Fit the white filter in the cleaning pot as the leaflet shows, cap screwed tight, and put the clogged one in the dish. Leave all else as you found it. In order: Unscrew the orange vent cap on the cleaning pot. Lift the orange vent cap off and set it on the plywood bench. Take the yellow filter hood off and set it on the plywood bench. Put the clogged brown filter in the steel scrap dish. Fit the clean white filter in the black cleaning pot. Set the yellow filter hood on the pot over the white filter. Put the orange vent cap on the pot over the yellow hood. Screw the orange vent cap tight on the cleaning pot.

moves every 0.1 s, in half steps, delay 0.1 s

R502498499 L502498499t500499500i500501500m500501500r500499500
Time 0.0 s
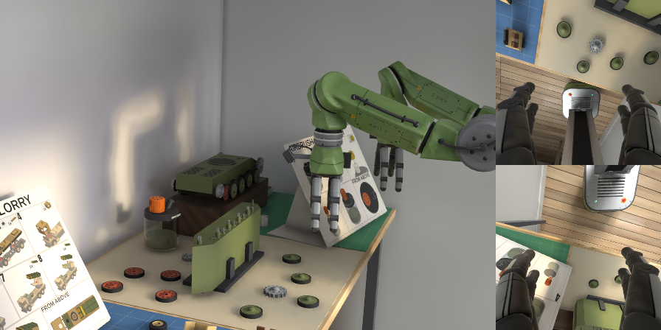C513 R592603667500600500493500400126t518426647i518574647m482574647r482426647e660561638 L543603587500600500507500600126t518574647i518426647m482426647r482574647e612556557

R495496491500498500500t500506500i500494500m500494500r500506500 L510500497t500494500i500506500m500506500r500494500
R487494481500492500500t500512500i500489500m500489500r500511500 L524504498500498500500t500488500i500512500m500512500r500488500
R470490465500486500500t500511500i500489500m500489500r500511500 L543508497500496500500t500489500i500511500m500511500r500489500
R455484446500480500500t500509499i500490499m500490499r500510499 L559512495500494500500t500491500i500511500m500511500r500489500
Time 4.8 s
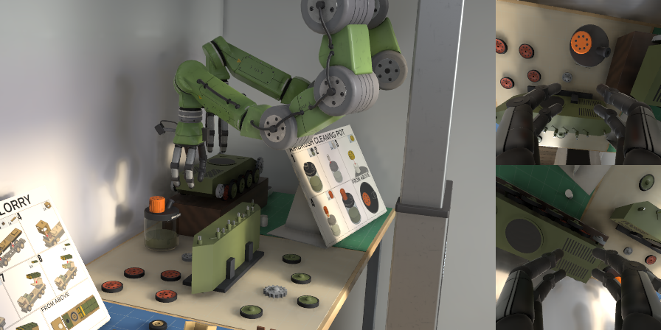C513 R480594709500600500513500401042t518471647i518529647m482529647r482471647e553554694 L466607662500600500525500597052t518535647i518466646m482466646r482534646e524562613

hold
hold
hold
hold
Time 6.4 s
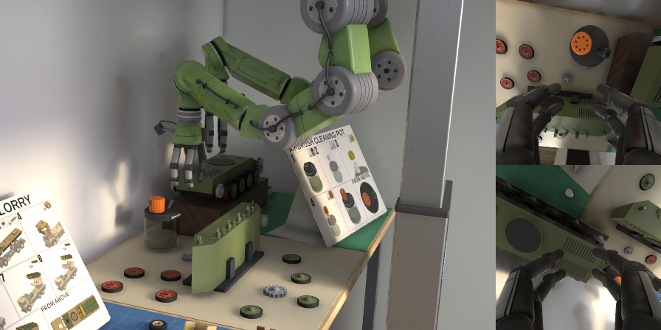C513 R480594709500600500513500401042t518471647i518529647m482529647r482471647e552554694 L466607662500600500525500597052t518535647i518466646m482466646r482534646e524562613

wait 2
R511500499500514500500 L486500503500496500500
R521502498500530500500e517502498 L466502509500494500500
R535504497500550500500e535498493 L445506516500490500500
R544504497500564500500e542502493 L429508520500486500500e471494518
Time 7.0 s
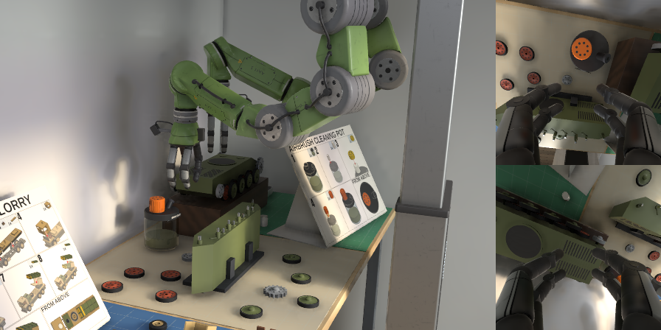C513 R482595709500600500502500400042t518471647i518529647m482529647r482471647e554555694 L462607663500600500522500597052t518535646i518466646m482466646r482534646e521561615

R545504499500564500500 L430506522501486502500
R538504498500554500500e533500494 L441504518500488500500
R525504496499534498500 L461500512501492502500
R514502497499518498500 L481500503
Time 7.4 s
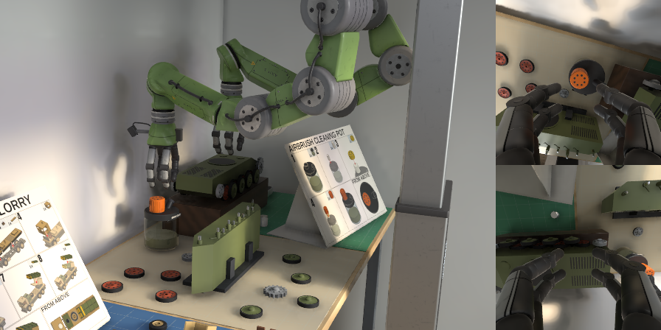C513 R490596709499600500458500409042t518471647i518529647m482529647r482471647e563555692 L448609667501600499513501599052t518535646i518466646m482466646r482534646e509557622

L495500498501498502500
hold
hold
hold
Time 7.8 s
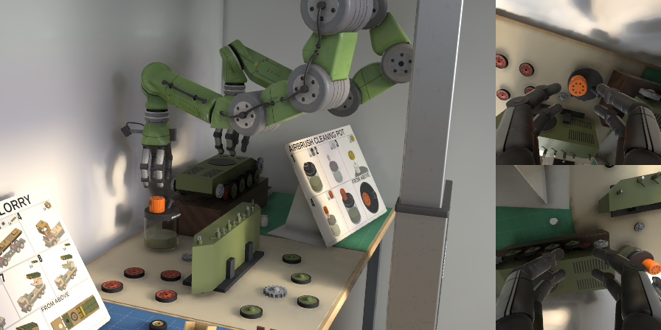C513 R492596708500600500451500413042t518471647i518529647m482529647r482471647e564555692 L445609668500600500511500599052t518535646i518466646m482466646r482534646e507557623

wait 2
R504498498 L504498498
hold
L504498498
R503498496
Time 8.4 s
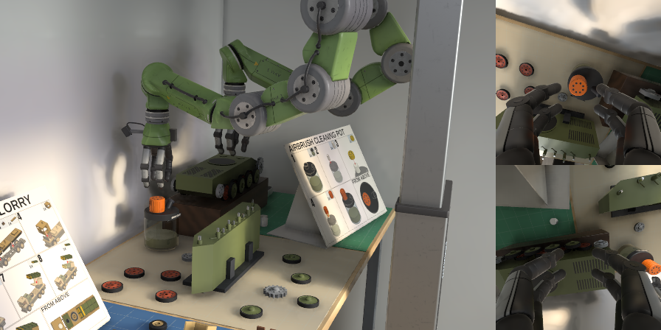C513 R492596708500600500451500413042t518471647i518529647m482529647r482471647e565555692 L445609668500600500511500599052t518535646i518466646m482466646r482534646e507557623

hold
R502498499
L502498499500502500500t500497500i500502500m500502500r500498500
L502502499500514500500t500495500i500505500m500505500r500495500
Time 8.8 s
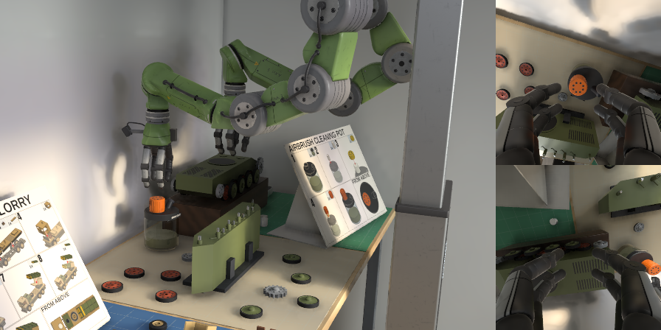C513 R492596708500600500451500413042t518471647i518529647m482529647r482471647e565555692 L445609668500600500511500599052t518535646i518466646m482466646r482534646e507557623

L502506499500528500500t500495500
L503514496500542500500t500495500i500505500m500505500r500495500
L501518497500552500500t500495500i500505500m500505500r500495500
L501522497501546502500t500492498i500511498m500511498r500489498
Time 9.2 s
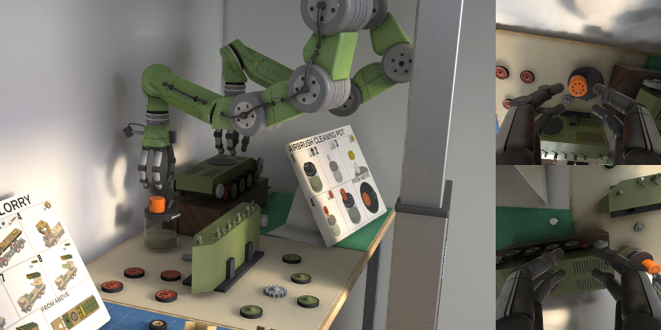C513 R492596708500600500451500413042t518471647i518529647m482529647r482471647e565555692 L445611668500600500530500595042t518529647i518471646m482471646r482529646e507557623

L502526499501532502500t500498500i500501500m500501500r500499500
L504536498500518500500i500499501m500499501r500501501
L502540499t500500501i500500501m500500501r500500501
L502536499t500493500i500508500m500508500r500492500
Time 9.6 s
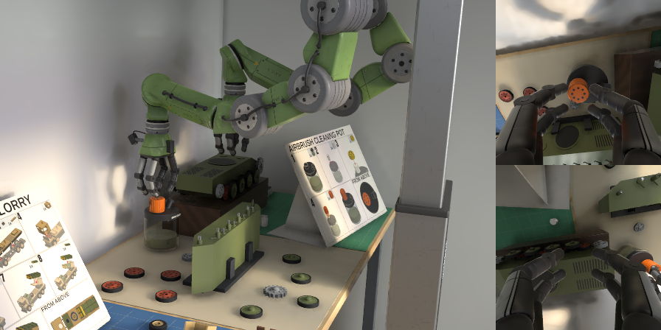C513 R492596708500600500451500413042t518471647i518529647m482529647r482471647e565555692 L445617668500600500553500585033t518524646i518476646m482476646r482524646e508558623

L502526499t500497499i500505499m500505499r500495499
L504514498t500486495i500520493m500520493r500480493
Lt500497500i500499500m500499500r500501500
L502502499t500498500i500505499m500505499r500495499
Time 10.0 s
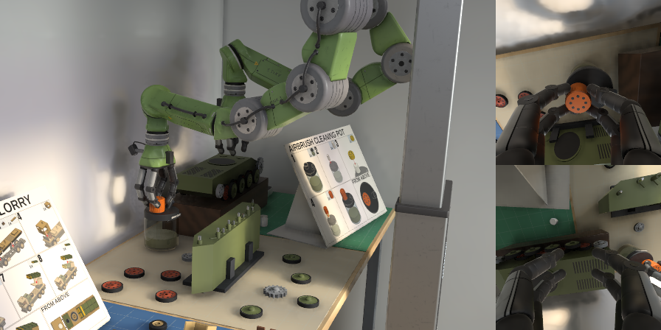C513 R492596708500600500451500413042t518471647i518529647m482529647r482471647e565555692 L445623668500600500554500584021t518518645i518482645m482482645r482518645e508560623

L502504499t500487495i500521491m500522491r500478491
L501510497t500476488i500537480m500537480r500464480
L502516499t500472484i500541474m500542473r500459474
L502522499500498500500m500541474
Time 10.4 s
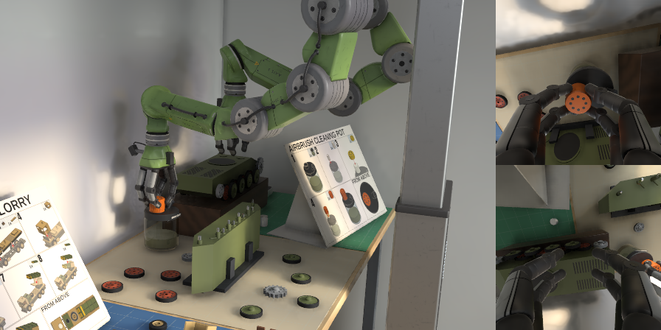C513 R492596708500600500451500413042t518471647i518529647m482529647r482471647e565555692 L445624668500600500554500584016t519516645i518484645m482483645r482517645e508560623

L502530499500494500500t498475486
L502532499499480498500m500540475
L502532499499464498500
L502532499501444497500
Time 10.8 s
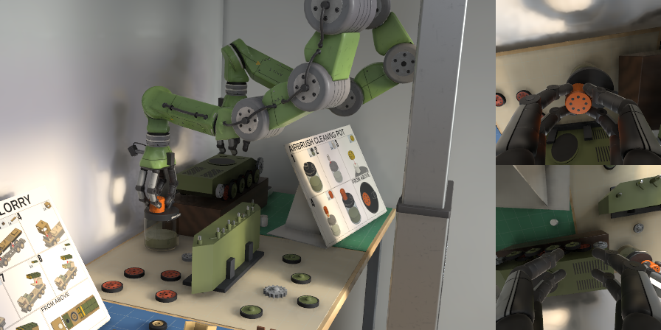C513 R493595708500600500451500413042t518471647i518529647m482529647r482471647e564555692 L445624668499600500548500588014t520514644i518484644m482484645r482517645e507560623

L504532498501424497500
L504524498499404498500
L502518499500394500500t498478488i500537478m500538478r500462478
L502512499500390500500t498481491i500533482m500533482r500466482
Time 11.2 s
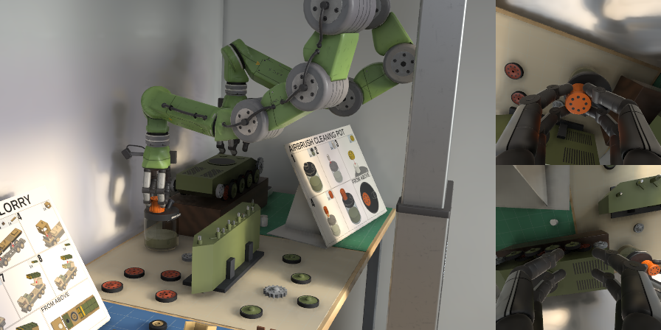C513 R493596708500600500451500413042t518471647i518529647m482529647r482471647e564555692 L445624668500600500497500600014t520513644i518484644m482484645r482516645e507561623

L502508499500388500500t498484493i500530485m500530485r500470485
L502506499500388500500t498485494i500527487m500528487r500472487
L502504499500388500500t498486494i500526488m500526488r500474488
L502504499500388500500t498487494i500524489m500524489r500476489
